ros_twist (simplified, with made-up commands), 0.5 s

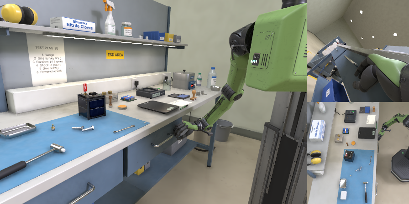R 227 -430 49, 76 14 -63, 57 32 76, 15, tips 15 31 124, 21 62 125, 4 62 125, -13 64 122. Camera 559 543 532, -17 -95 -26, -99 17 4

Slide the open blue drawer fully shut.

twist: {linear: {x: -0.068, y: 0.068, z: -0.001}, angular: {x: 0.00, y: -0.03, z: 0.08}}
gripper: {position: 0.066}
thumb: {thumb_x: 0.000, thumb_y: -0.060, thumb_z: 0.000}
index: {index_x: 0.000, index_y: 0.062, index_z: 0.000}
middle: {middle_x: 0.000, middle_y: 0.051, middle_z: 0.001}
ring: {ring_x: 0.000, ring_y: 0.052, ring_z: -0.005}
